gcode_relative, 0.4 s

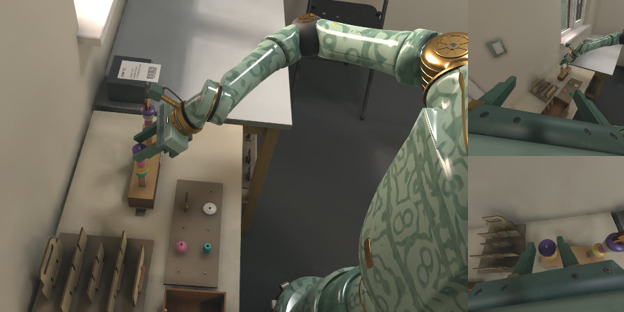R 633 -201 198, 71 8 -70, 13 -99 1, 42. L 375 286 487, 63 -70 -34, -78 -53 -34, 110. Camera 497 376 953, -7 -61 -79, -99 -4 12

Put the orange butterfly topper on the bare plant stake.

T1 G91 G1 X-7.7 Y-1.1 Z1.1 A0.0 B0.0 C0.0 S46.5
